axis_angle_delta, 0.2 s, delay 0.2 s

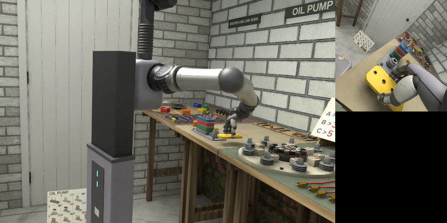R 388 -232 896, -10 4 -99, 32 95 0, 46, tips 13 9 105, 18 68 105, 3 68 105, -11 68 102. Base. Camera -648 -1105 1203, 60 79 -16, 80 -60 6

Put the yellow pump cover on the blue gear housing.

position: 0.5 2.5 6.2; rotation: 0.00 0.00 -1.00 13.3; gripper: 3.1; thumb: 0.1 3.0 -0.7; index: -0.1 -1.8 -0.3; middle: 0.0 -1.0 -0.2; ring: 0.1 -0.4 -0.1
